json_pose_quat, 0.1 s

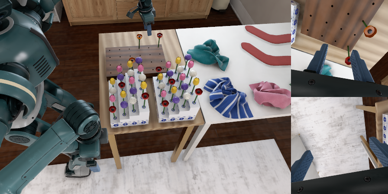R 314 -363 318, 0 0 -100, 0 100 0, 110. L 557 291 233, 14 2 -99, -20 98 -1, 45. Base. Camera 418 -599 945, 9 55 -83, 99 -11 3
{"right": {"position": [0.314, -0.363, 0.318], "rotation": [0.000, 0.000, 1.000, 0.000], "gripper": 0.110}, "left": {"position": [0.557, 0.291, 0.233], "rotation": [0.069, -0.099, 0.993, 0.002], "gripper": 0.045}, "base": [0.000, 0.000, 0.000]}

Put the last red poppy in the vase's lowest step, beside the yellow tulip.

{"right": {"position": [0.315, -0.363, 0.318]}, "left": {"position": [0.596, 0.324, 0.220], "rotation": [0.069, -0.112, 0.991, 0.003]}}
